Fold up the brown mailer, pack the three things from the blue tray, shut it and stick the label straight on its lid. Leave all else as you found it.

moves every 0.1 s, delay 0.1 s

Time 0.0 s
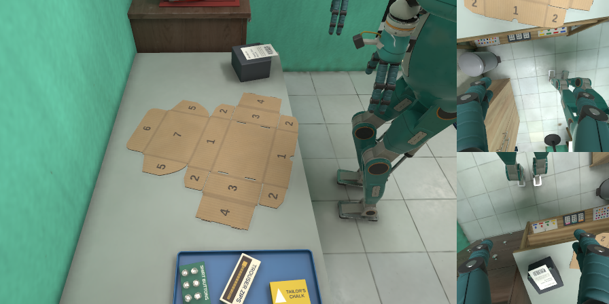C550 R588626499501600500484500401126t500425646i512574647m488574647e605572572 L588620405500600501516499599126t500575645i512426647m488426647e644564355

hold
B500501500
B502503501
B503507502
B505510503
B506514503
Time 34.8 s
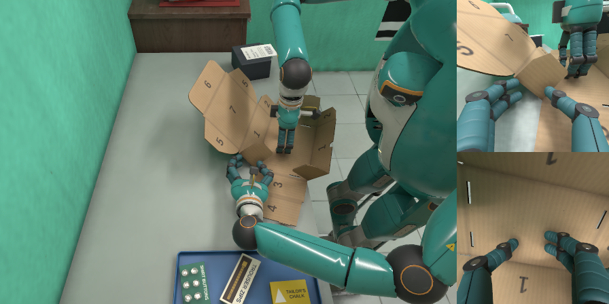C550 R541671406500600501494501400041t500468646i512526646m488526646e545594478 L515668381505524597599512492038t500528646i512470647m488475646e577633298

Rt500505500i500515503 Lt500490498i500506499m500506499
Ri500515503 Lt500490498i500509499m500507499
Rt500506500i500516503 L500501505500504500500t500505502i500497502m500493502
Rt500506499 L498500503500506500500t500542503i500463501m500456502
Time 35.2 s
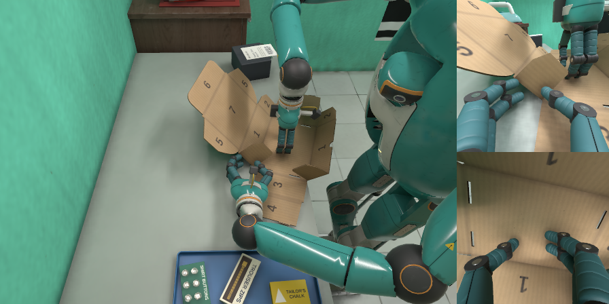C550 R541671406500600501494501400042t500469646i512527646m488528646e545594478 L515668381505524597599512492029t500520644i512470646m488479645e577633298

L494499500499511500500t500573489i500435488m500425488
Rm500504501 L488497496499515500500t500571482i500438485
Rt500504499 L489497490499516499500t500548477i500456479m500458481
Ri500516502 L496499488498514498500t500521486i500480487m500480487
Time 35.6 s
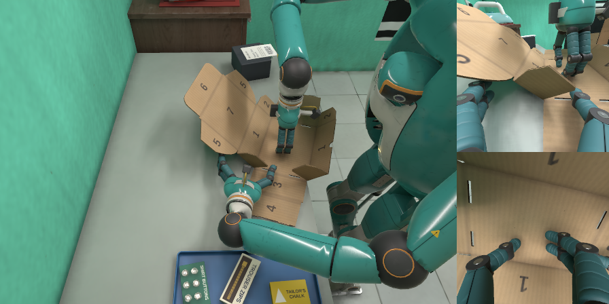C550 R541671406500600500494500400039t500472646i512528647m488529647e545594479 L513667381518524595597512478126t500581640i512418641m488418642e569630304

L506502489498512498500t500506495
L514503491498510497500t500505495
Rt500501500 L518505492497508496500t500502497
Rm500503502 L519506491497507496500m500499499
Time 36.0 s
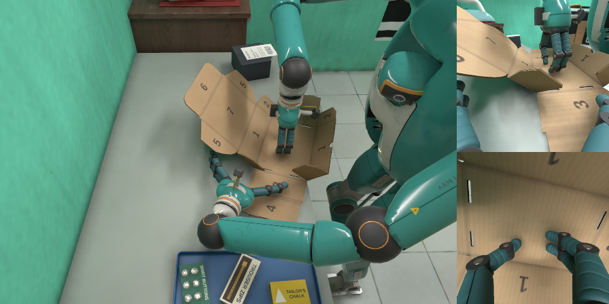C550 R541671406500600499495499400038t500473645i512528646m488529646e545594479 L515667376536525590592508461126t500601627i512398629m488398629e562625311

L519506493498508497500
L519505496498508497500e501499496
Rt500501500m500504501 L518503503498507497500
Rt500501500i500512502 L517502510499505498500
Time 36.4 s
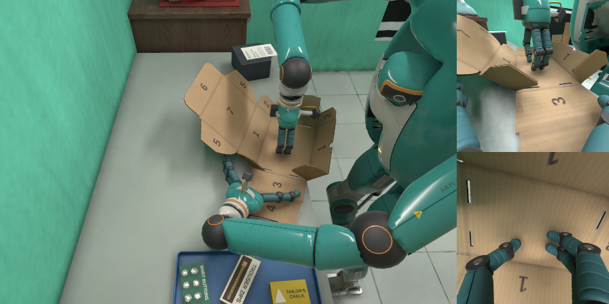C550 R541671406500600499495499400040t500472645i512530647m488528647e545594479 L524669373547526584587502451126t500602626i512398629m488398628e563626309

L520503512501503500500
Rt500500501 L523503508502500502500
Rt500499500i500510502 L524503504502496503500
Ri500510503 L523503502502493503500
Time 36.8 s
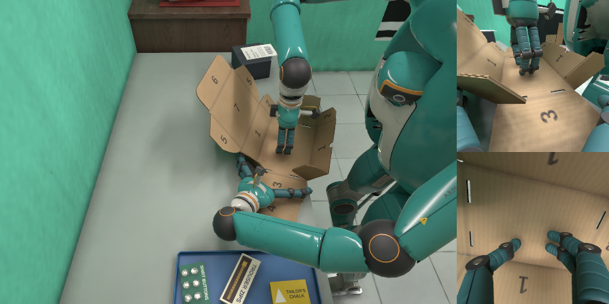C550 R541671406500600499495499400040t500472645i512531647m488528647e545594479 L532670378551526582585502447126t500602626i512397628m488398628e567629305

L518503504502489503500
Ri500509503 L510502507502486502500e527506477
L505501507501488501500i500501501e520504484
L503501505501492501500e514503491
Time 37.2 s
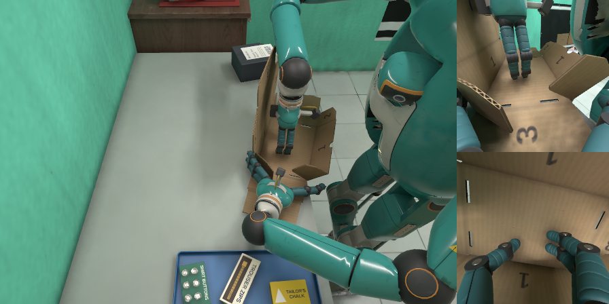C550 R541671406500600499495499400041t500471645i512530647m488528647e545595479 L539671380536526590592507461126t500602626i512397628m488398628e580632294

Rt500500501i500509503 L501501502501495501500
Li500503502
L500500500
Ri500508503 Li500503502
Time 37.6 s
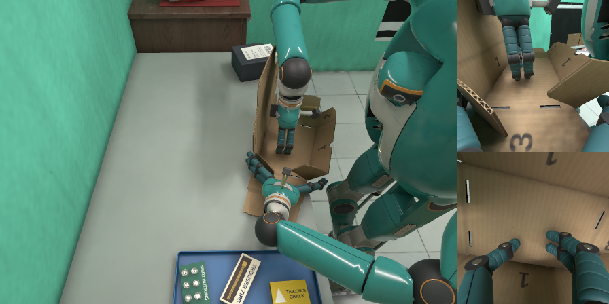C550 R541671405500600499495499400041t500471645i512529647m488529647e545594479 L540671381528526592595508469126t500602626i512397628m488398628e584633291

Lt500499501m500502501
Ri500508502 L499500500500500499500t500490509i500499500m500512507
L497498499499500498500t500488511i500499500m500513509
Rt500501500 L494496498499500497500t500488510m500513508
Ri500508502m500502500 L493496497499500497500t500487509m500498499
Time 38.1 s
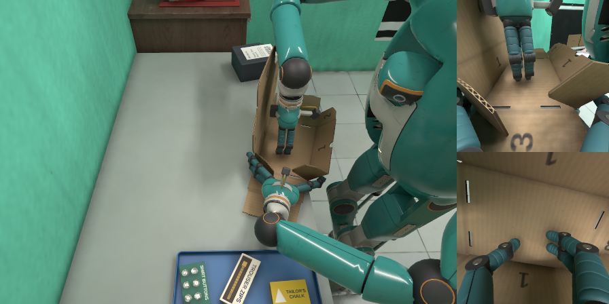C550 R541671405500600499495499400041t500471646i512529647m488529647e545594479 L540671381528526592595506469126t500595632i512396628m488405633e583633291

L493496498499499497500t500497502i500503502m500501500
Ri500507502m500501500 L493495498499499497500t500493503i500507505m500504502
L494496498499499498500t500490504i500512508m500511506
Lt500488506m500510506
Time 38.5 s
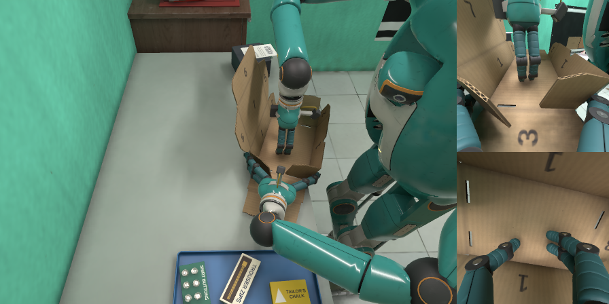C550 R541671405500600499495499400042t500471646i512529647m488530647e545594479 L537669380529526592595501470126t500588637i512399630m488408635e581631291

Rm500499500 L498500500t500488506i500510506m500510505
Ri500506502 Lt500489505m500509504
Lt500490504i500506503m500510504
Lt500488505i500507503m500512505
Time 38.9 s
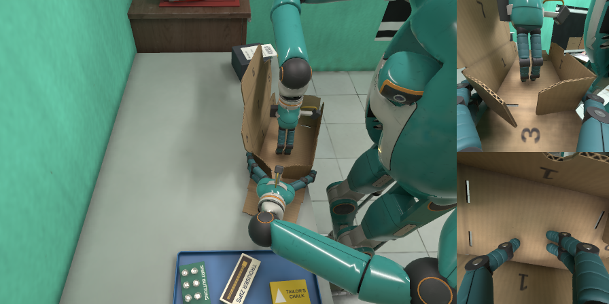C550 R541671405500600499495499400042t500470646i512529647m488530647e545594479 L536668379528526592596501471126t500580641i512409636m488416639e581631291

Rm500499500 Lm500512506
Rm500498500 Lm500512506
Rt500502500i500506502 Li500501501m500512506
Li500506503m500511505
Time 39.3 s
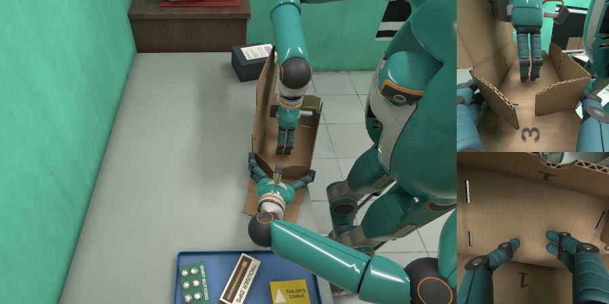C550 R541671405500600499495499400042t500470646i512529647m488529647e545594479 L536668379528526592596501470126t500578642i512415639m488419641e581631291

Rt500500499i500508502m500501500 Lt500490505
R502506501t500499500i500509501 Lt500489505i500507503m500512505
R505501501
R507494500t500499500 Li500506503m500512505
R506488498t500499500i500507501m500501500 Li500506503
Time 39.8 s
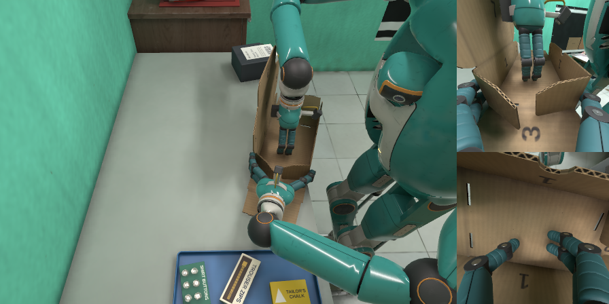C550 R542670405500600500494500400045t500469645i512534647m488530647e545594479 L536668379528526592596501470126t500578643i512418640m488420642e581631291

R504489498i500498500 L500502500i500506503m500513505
R502496498500501500500i500494499 L500502499500502499500i500507503m500514506
R501500496500503500500 L499502497500503499500
R500501495500504499500 L497502495500504499500t500489504i500508504
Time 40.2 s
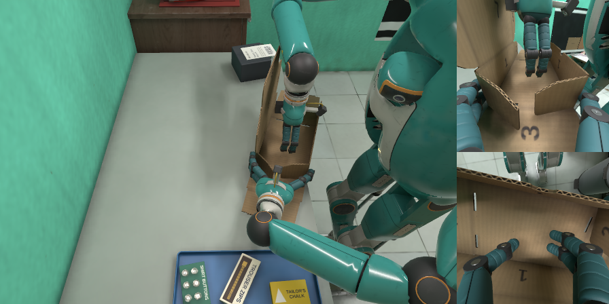C550 R543667405499600500493500400046t500469645i512533647m488530647e544593478 L536668379530526592595501469126t500577643i512419641m488420642e581631291

R504498500497507498500 L496503494500505499500
R509495507493512497500 L496503493499506499500t500488504i500509504m500515505
R516493517488518495500 L495503492499507500500t500488505i500510504m500515506
R523490525484522494500 L495503491499507499500
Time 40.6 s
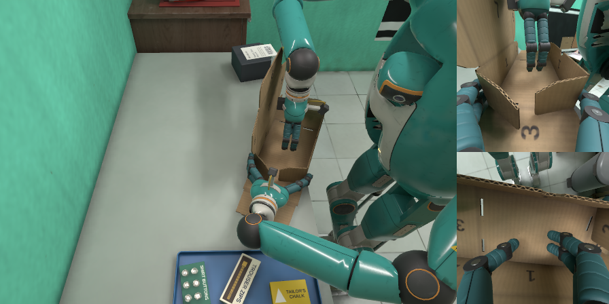C550 R546665405502600493479494402045t500469645i512531647m488530647e545593481 L534668377536526590593501463126t500578643i512420642m488420643e577630294

R527488529481523494500 L495504492499507499500
R529488528480523493500 L495504492499507499500
R527490526481523492500 L496504492499506499500
R523494523481522491500 L496504492499505499500i500510504m500513505
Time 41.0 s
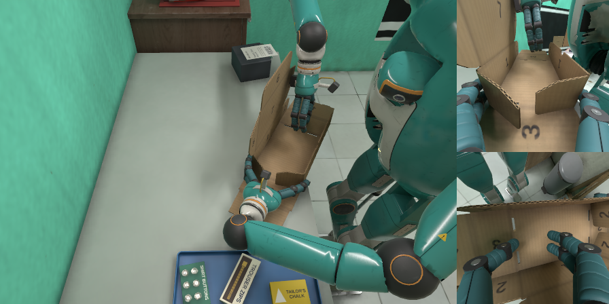C550 R558660417504593465447472420045t500469645i512531647m488530647e561595508 L532668374544526586589501454126t500579643i512421642m488421643e572628298

R517498521480519491500e554489545 L497504494499504499500
R511501520479517491500 L498504495499503499500
R508502521478517493500 L499504497499502499500
R506502523479518495500
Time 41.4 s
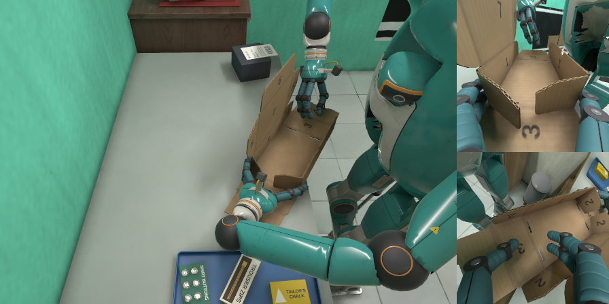C550 R564658425502578438423461449045t500469645i512531647m488530647e583591527 L531668372549526584586501450126t500579643i512421642m488421643e568627301

R506502522482518497500
R506502519485518498500
R505502517487517498500
R503502515489513498500
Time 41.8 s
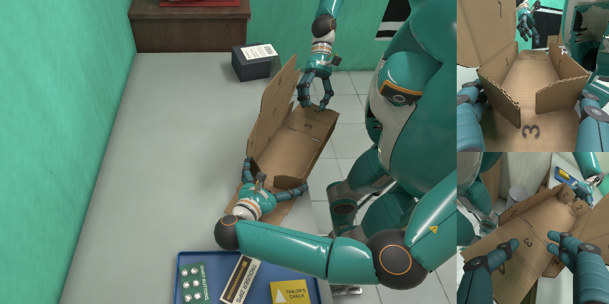C550 R567658434486561422412456483045t500469645i512531647m488530647e602583535 L531668372549526583586501449126t500579643i512421642m488421643e568627301

R501503513491510499500
R502502511491509498500
R497502512489510497500
R483504518485514497500e551542495
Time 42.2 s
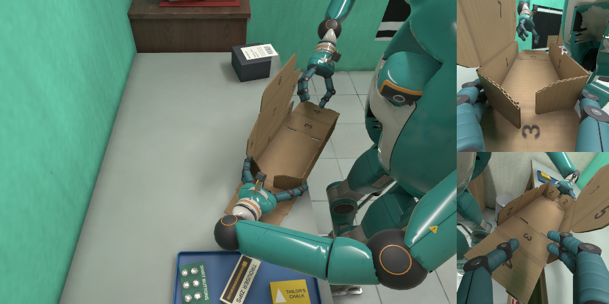C550 R567659439474550417409458503045t500469645i512531647m488530647e617588538 L531668372549526583586501449126t500579643i512421642m488421643e568627301

R468505525483517496500e552555487
R457505529482517496500e539560479
R456505526484515496500e521552478
R466504518488511497500e510539481
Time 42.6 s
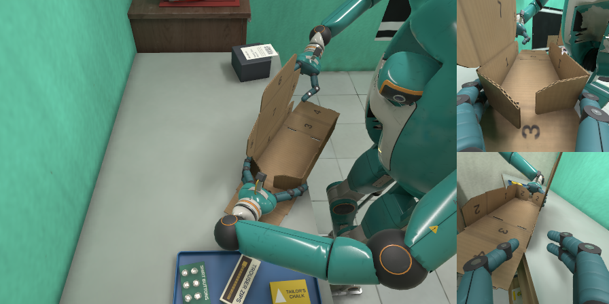C550 R555660448459533415411466530045t500469645i512531647m488530647e636608533 L531668372549526583586501449126t500579643i512421642m488421643e568627301

R480503510493507498500e505524487
R491501504e502512493
R497501501e501502499
hold
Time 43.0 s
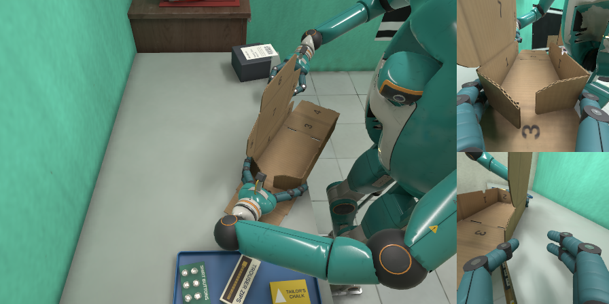C550 R545661454450524417414473544045t500469645i512531647m488530647e639620527 L531668372549526583586501449126t500579643i512421642m488421643e568627301

hold
R496500494
R492500487
R492501479500501500500
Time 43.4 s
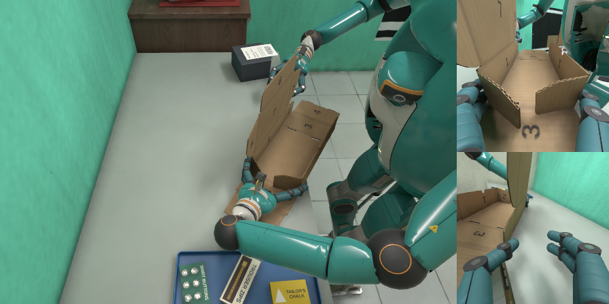C550 R544661453450524417414473543045t500469645i512531647m488530647e638620527 L531668372549526583586501449126t500579643i512421642m488421643e568627301

R496503474499501498500
R504506473498501496500
R511509474496502494500
R508510473495503493500
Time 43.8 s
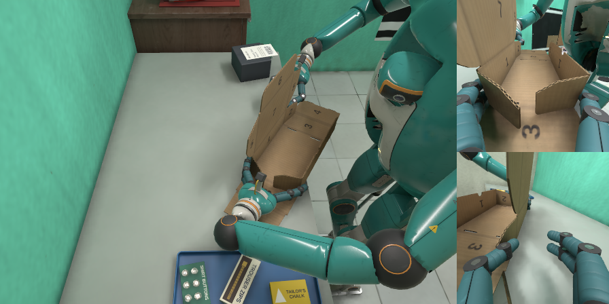C550 R543663442450524417414478545045t500469645i512531647m488530647e633623526 L531668372549526583586501449126t500579643i512421642m488421643e568627301

R500509471496502493500
R493506469498501495500
R488503469499501497500t500497501
R485501472t500495502 Li500510504m500512504
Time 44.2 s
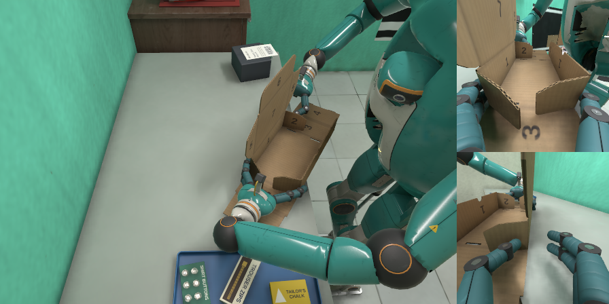C550 R543666430450524417413487548041t500473644i512531647m488530647e628627524 L530668371549526583586501449126t500579643i512421642m488421643e568626301

R484499480t500494502
R491498495
R500499509e505496503
R510499524e525494506
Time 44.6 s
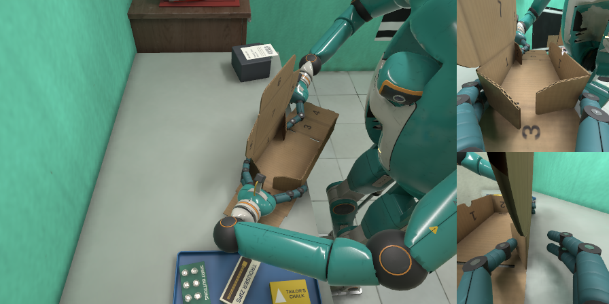C550 R539665424450524417413488549048t500466646i512531647m488530647e618628523 L530668371549526583586501449126t500579643i512421642m488421643e568626301

R518498535t500501500e539492507
R528497533499500499500t500502500e545489506
R536495523498500499500t500503499
R545494507498500498500 L502503501
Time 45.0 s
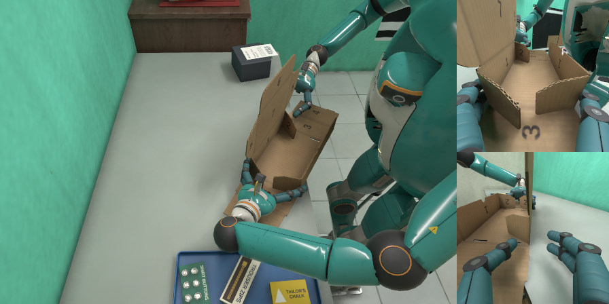C550 R548664437450524417413489549047t500466646i512531647m488530647e632624526 L530668371549526583586501450126t500579643i512421642m488421643e568627301

R554495494497500496500
R558493487497500496500
R560493485497500496500e545480495
R559494483497500496500e545481490
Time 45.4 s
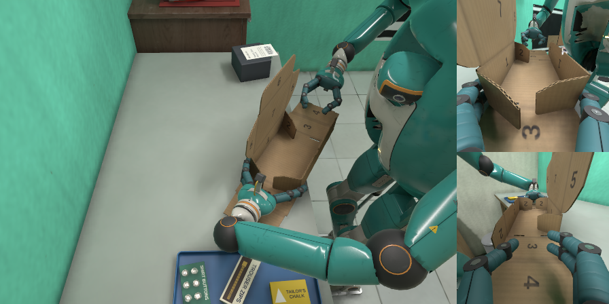C550 R571661434451524416413495550045t500469645i512531647m488530647e652618525 L530668371549526583586501450126t500579643i512421642m488421643e568627301

R556496481497499496500e544484486
R548499475497499498500e535493483
R534502471e523503484
R512504471e499515492
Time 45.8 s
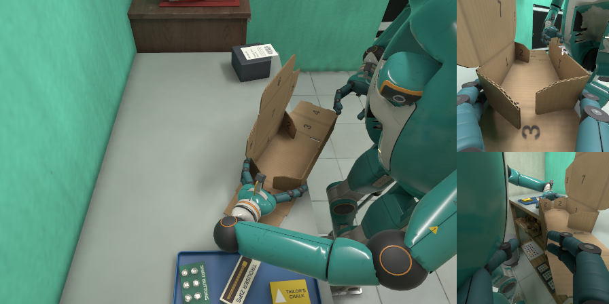C550 R593660425452522415413501550045t500469645i512531647m488530647e670611519 L530668371549526583586501450126t500579643i512421642m488421643e568627301

R491504474e473522506
R477505486502499499500
R471507498504500497500
R470507500506501496500
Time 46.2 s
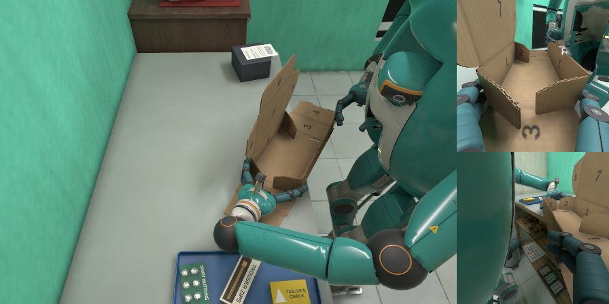C550 R589662417452524416413500549045t500469645i512531647m488530647e662619520 L531668371549526583586501449126t500579643i512421642m488421643e568627301

R470506495507501496500
R471505489507501497500
R473503482506501498500
R478501476504501499500e447516489
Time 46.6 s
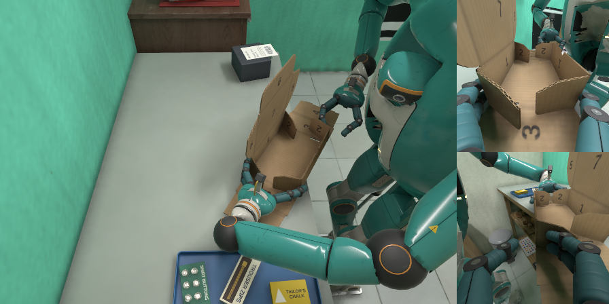C550 R577665413452534419414500551044t500469645i512528646m488530647e630619528 L531668371549526583586501449126t500579643i512421642m488421643e568627301

R483500474502500499500
R489499477501500499500i500504501
R495498485
hold
